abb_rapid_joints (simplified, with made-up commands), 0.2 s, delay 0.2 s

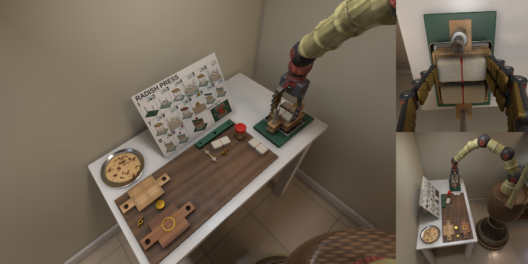R joints -2 34 30 75 0 41 54, 685 20 106, 0 0 -100, 80 60 0, 81. Torso joints 255. Camera 47 335 801, 62 6 -78, -1 -100 -8
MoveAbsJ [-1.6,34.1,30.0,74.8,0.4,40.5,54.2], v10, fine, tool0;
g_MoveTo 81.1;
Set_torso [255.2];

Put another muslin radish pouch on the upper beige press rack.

MoveAbsJ [-1.6,34.7,30.2,74.5,0.3,40.1,54.2], v20, fine, tool0;
g_MoveTo 92.2;
